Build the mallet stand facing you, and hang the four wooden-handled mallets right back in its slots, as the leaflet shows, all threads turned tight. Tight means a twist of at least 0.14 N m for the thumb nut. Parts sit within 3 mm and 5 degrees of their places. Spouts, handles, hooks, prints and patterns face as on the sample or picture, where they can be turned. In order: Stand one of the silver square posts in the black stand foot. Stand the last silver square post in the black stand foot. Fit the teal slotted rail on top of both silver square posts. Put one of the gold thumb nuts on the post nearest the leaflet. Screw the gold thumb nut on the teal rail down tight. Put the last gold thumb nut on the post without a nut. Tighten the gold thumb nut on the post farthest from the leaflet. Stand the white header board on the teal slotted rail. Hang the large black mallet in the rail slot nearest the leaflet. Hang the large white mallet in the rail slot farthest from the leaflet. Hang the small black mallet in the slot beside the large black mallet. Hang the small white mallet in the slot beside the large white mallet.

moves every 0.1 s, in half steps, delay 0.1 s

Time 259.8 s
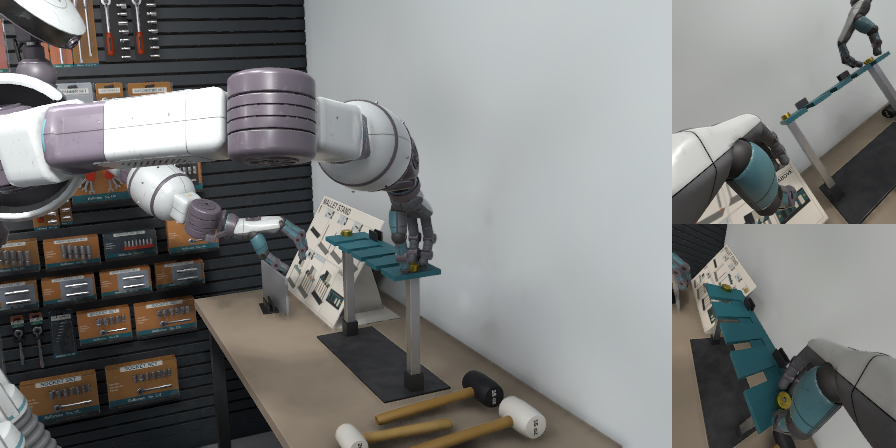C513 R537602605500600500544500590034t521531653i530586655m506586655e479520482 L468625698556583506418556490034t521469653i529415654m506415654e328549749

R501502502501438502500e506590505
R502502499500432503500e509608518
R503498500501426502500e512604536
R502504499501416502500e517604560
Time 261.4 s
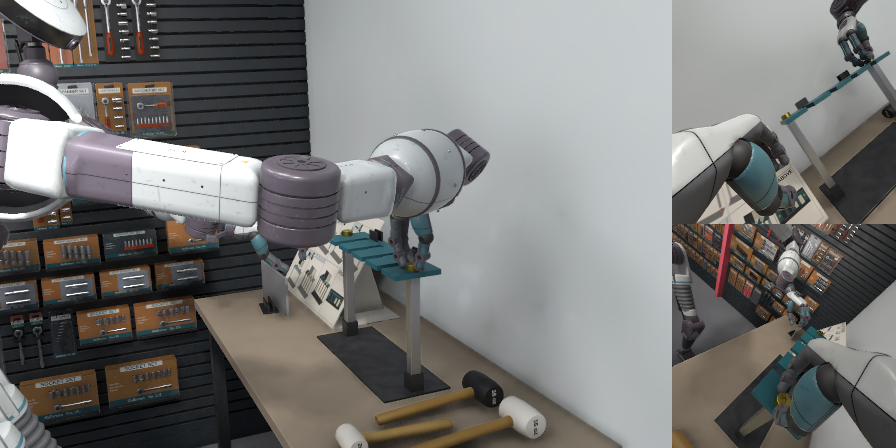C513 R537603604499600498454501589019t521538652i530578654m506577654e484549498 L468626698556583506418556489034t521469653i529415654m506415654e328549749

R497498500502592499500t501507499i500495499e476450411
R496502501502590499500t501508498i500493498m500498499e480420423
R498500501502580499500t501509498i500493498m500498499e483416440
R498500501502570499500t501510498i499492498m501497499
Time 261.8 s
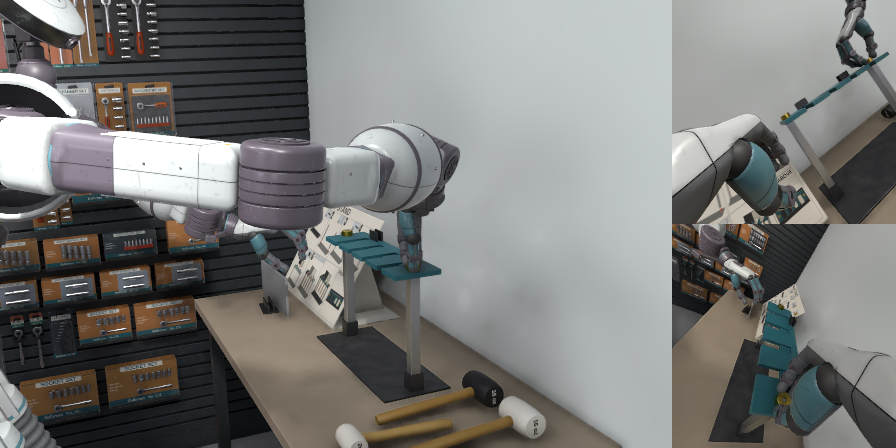C513 R537602604499600499505502600018t521538652i530577654m505577654e481541486 L468625697556583506418556490034t521469653i529415654m506415654e328549749

R500504500502568499500t502512497i499491497
R500500500500566497500m500497499e493460483
R500502500500566497500m500496499e497458492
R500502500499566498500
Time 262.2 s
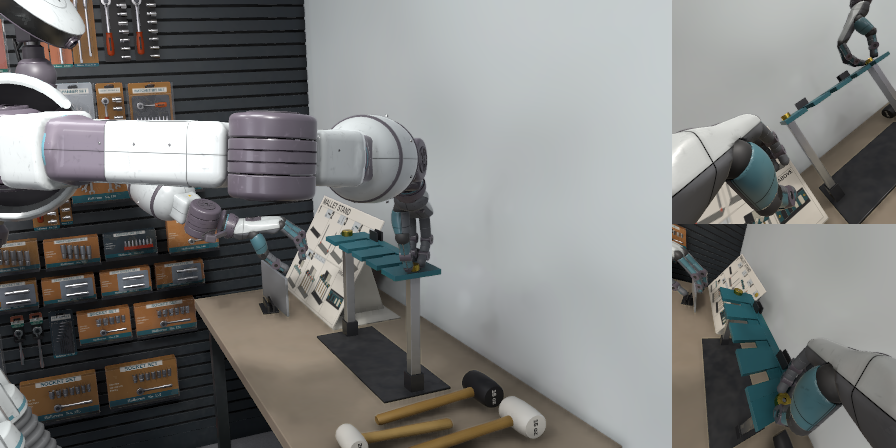C513 R537602605499600499554501584017t521539652i530577654m506577654e479529480 L468625698556583506418556490034t521469653i529415654m506415654e328549749

R500502500500568500500
R500500500499572498500e507496517
R501502502500576497500
R501502502499584498500e520498547
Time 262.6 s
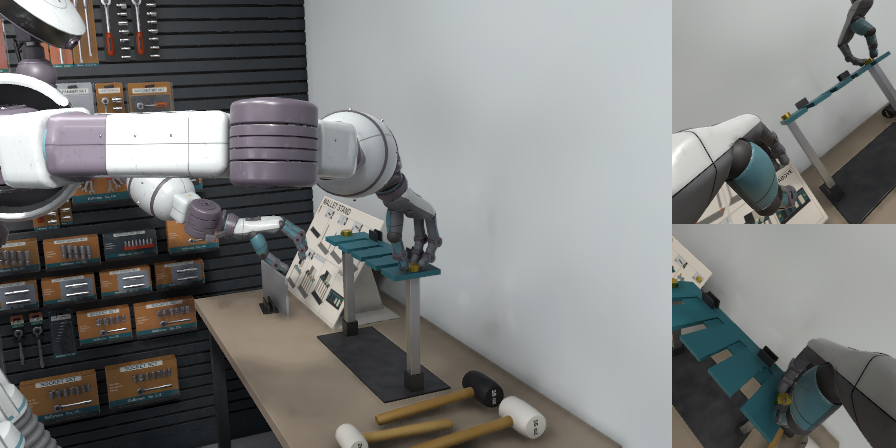C513 R537602605499600500587501549017t522539653i530577654m506576654e480527483 L468625698556583506418556490034t521469653i529415654m506415654e328549749

R501502502499594498500
R501500502496604498500e533498588
R501502502496610498500
R502502503497614500500e531506616
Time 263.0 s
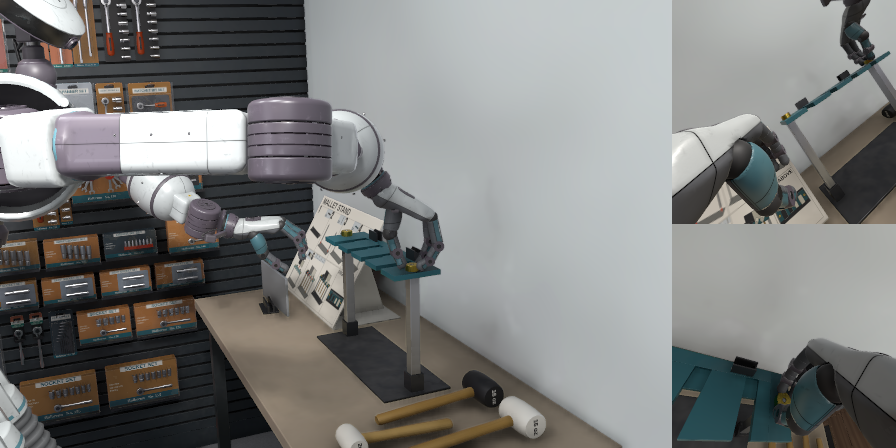C513 R537602605499600501600501492017t522539653i530577654m506576654e484528492 L468625698556583506418556489034t521469653i529415654m506415654e328549749

R501502502497614500500t500511498i500492498
R500502503496604501500t500505499i500496499m500499499e519506610
R498504501494588502500t501500500i500501500m500500499e514482599
R498500501496558501500t501499500m500501500e508468568
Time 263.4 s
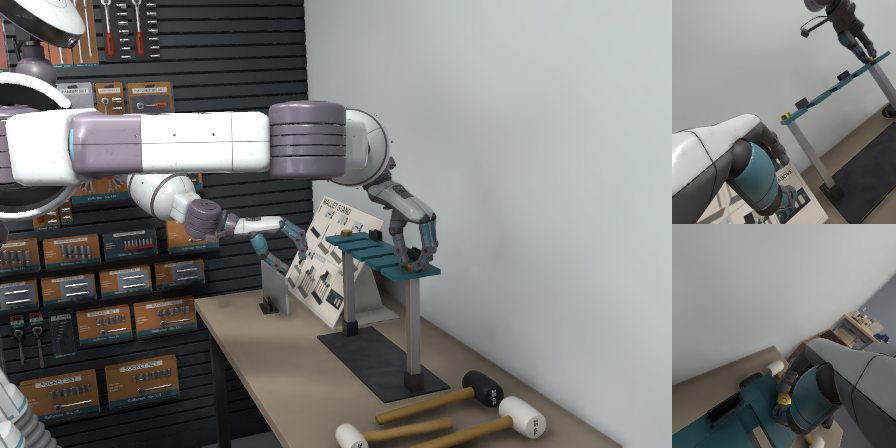C513 R537602605500600502563501423019t521538653i530577654m506577654e490529517 L468625698556583506418556490034t521469653i529415654m506415654e328549749

R498500501496528501500i500501500
Rt500499500i500501500m500501501
Rt500498500i500502500m500502500
Rt500494500i500506500m500507500
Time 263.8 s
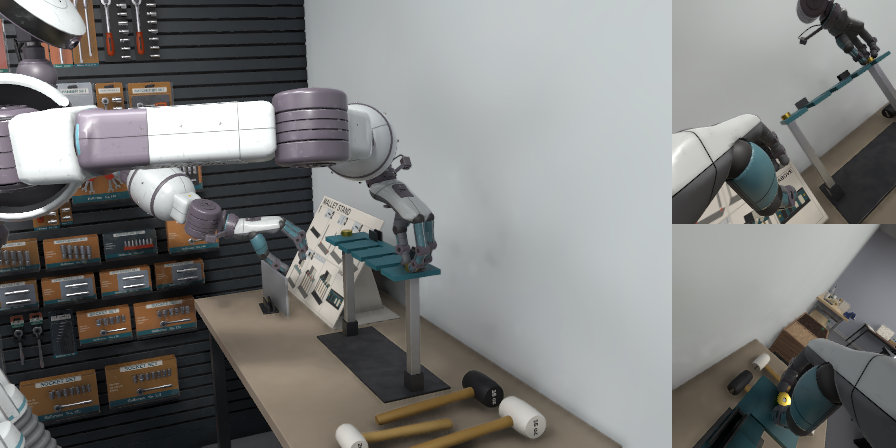C513 R537602605500600500553500415022t522536653i530580655m506579654e490526522 L468625698556583506418556490034t521469653i529415654m506415654e328549749

Rt500493500
Rt500496500
hold
R500500500500498500500
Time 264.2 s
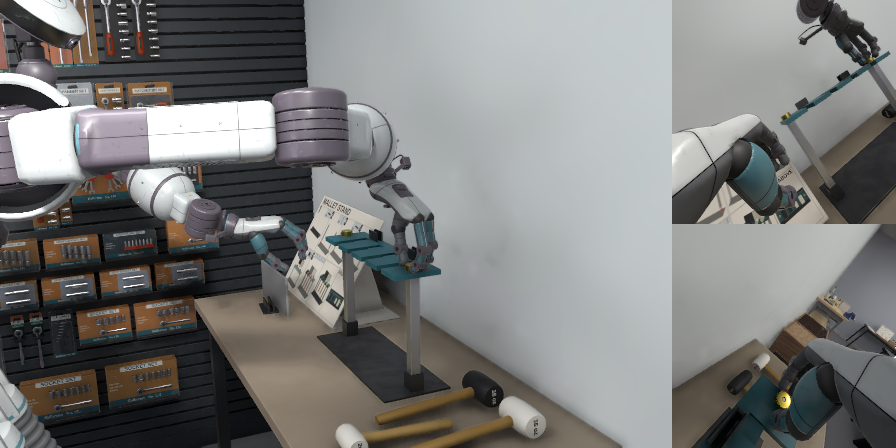C513 R537602605500600500554500416034t521531653i530585655m506585654e490526522 L468625698556583506418556489034t521469653i529415654m506415654e328549749

R500500500500484500500
R500498500500466500500
R499496498501438502500e493478443
R499496498503414500500
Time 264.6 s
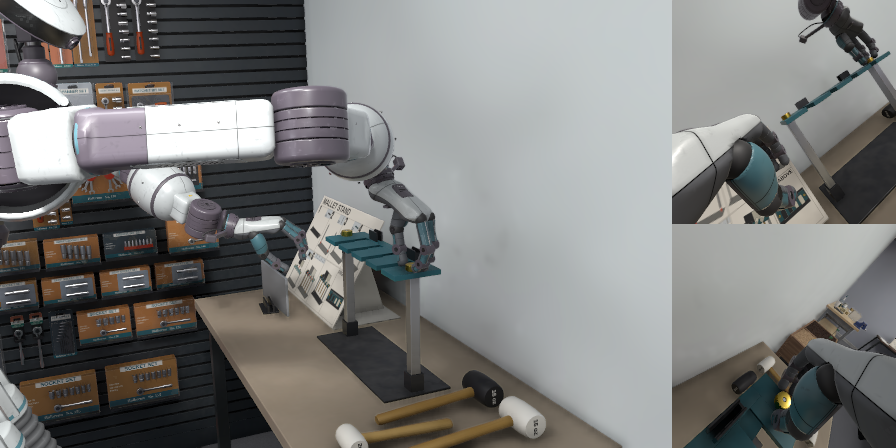C513 R537602606500600499571500430034t521531653i530585655m506585654e490524517 L468626698556583506418556489034t521469653i529415654m506415654e328549749

R498498497503398500500e481478400
R498500497503394500500
R499498496503392500500e469492388
R499500496504394502500
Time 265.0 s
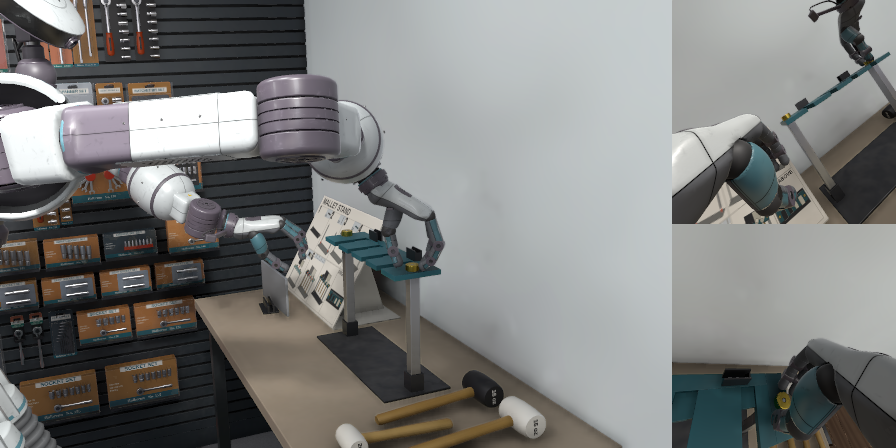C513 R537602605500600499600500493034t521531653i530585655m506585654e485521498 L468625697556583506418556490034t521469653i529415654m506415654e328549749

R499500498504398502500e469500411
R499500498504406502500e473486433
R500498497504416502500
R503496498504426502500
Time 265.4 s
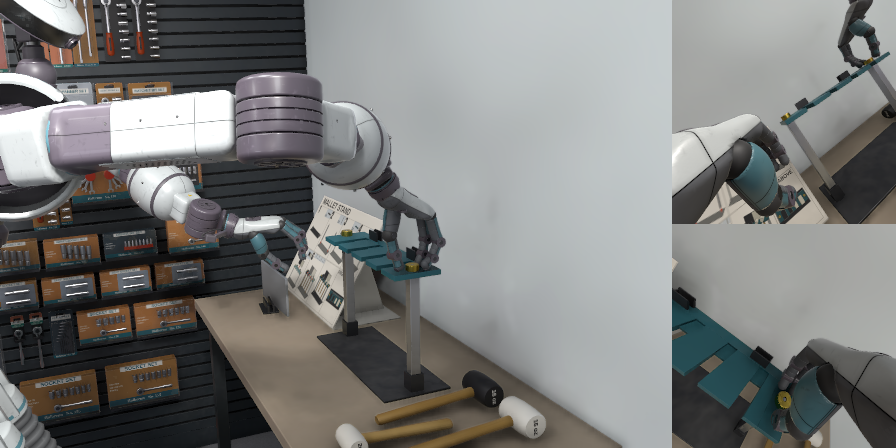C513 R536602605500600498583501556034t521531653i530585655m506585654e480519484 L468625697556583506418556490034t521469653i529415654m506415654e328549749

R502500499504434502500e491502477
R503500498504438502500
R502500499504438502500
R503498500503438500500
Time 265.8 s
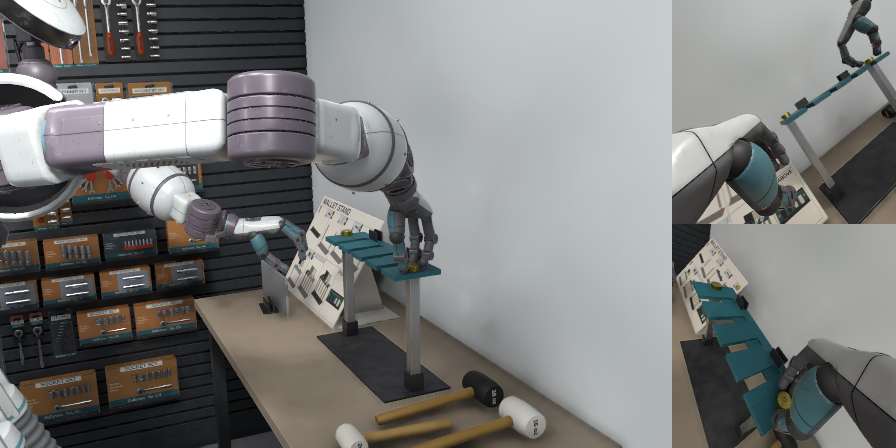C513 R536602605500600499551501586034t521531653i530585655m506585654e479521481 L468625698556583506418556490034t521469653i529415654m506415654e328549749

R503498500501438502500e505560504
R503500500501436502500e508590514
R502502499502428503500e509610526
R503500500502422503500e513604545
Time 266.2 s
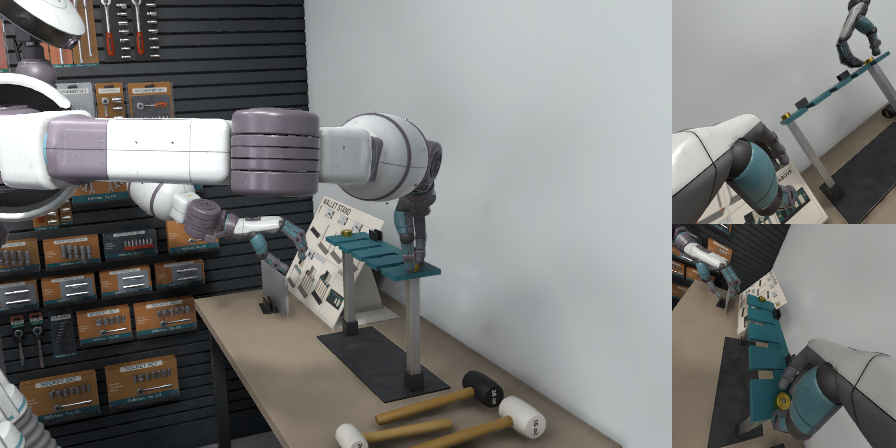C513 R537601604500600499508500600034t521531653i530585655m506585654e480536483 L468625698556583506418556490034t521469653i529415654m506415654e328549749

R502504499500414503500
R500504500500406503500t500502500i500499500m500499500
R501498502500418503500t500505500i500495500m500496500
R500502503500440503500t500505500m500492500
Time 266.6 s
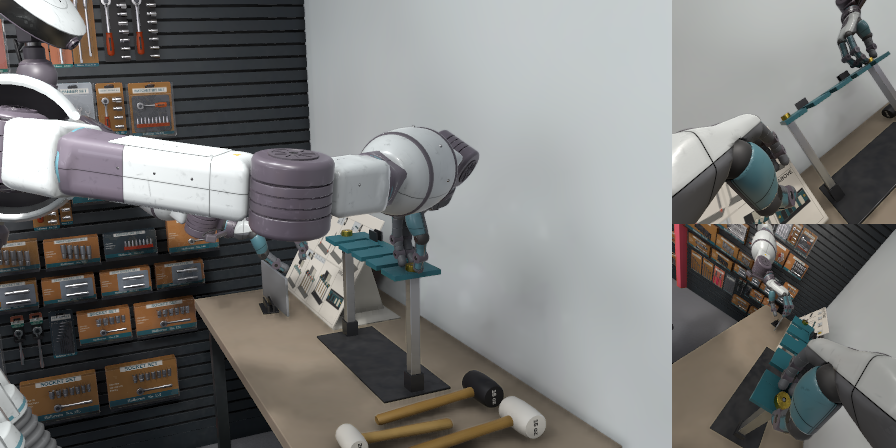C513 R537602604500600501451499587031t522533653i530584655m506584654e484547497 L468625698556583506418556489034t521469653i529415654m506415654e328549749

R501504502498466501500t500504500i500495500m500495500
Rt500504500i500495500m500495500
Rt500499500i500497500m500499500
Rt500502499i500498499
